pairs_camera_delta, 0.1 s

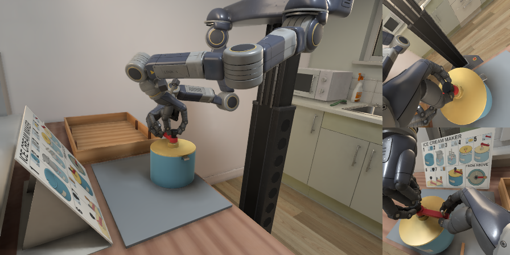R -103 20 856, 37 83 -41, -84 12 -52, 10, tips 16 31 124, 24 57 125, 6 56 125, -10 43 56, -22 42 51. L -57 11 784, -5 95 31, -85 12 -51, 21, tips 15 -28 124, 24 -63 125, 6 -64 125, -10 -43 56, -22 -42 51. Base. Camera 445, 5 -95 -31

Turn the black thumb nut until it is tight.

R: position x=-1 y=+1 z=+0 rotation rx=+0.1 ry=+0.1 rz=+0.0 grip=-10 thumb thumb_x=+1 thumb_y=+15 thumb_z=-4 index index_x=-2 index_y=-7 index_z=-2 middle middle_x=+0 middle_y=-7 middle_z=-3 ring ring_x=+0 ring_y=+0 ring_z=+0 little little_x=+1 little_y=-1 little_z=+1 | L: position x=+2 y=+1 z=+1 rotation rx=-0.4 ry=+0.6 rz=-0.2 grip=-15 thumb thumb_x=+0 thumb_y=-17 thumb_z=-5 index index_x=-1 index_y=+6 index_z=-2 middle middle_x=+0 middle_y=+7 middle_z=-3 ring ring_x=+0 ring_y=+0 ring_z=+0 little little_x=+0 little_y=+0 little_z=+0 | base forward=+0 left=+0 turn_left=+0.0
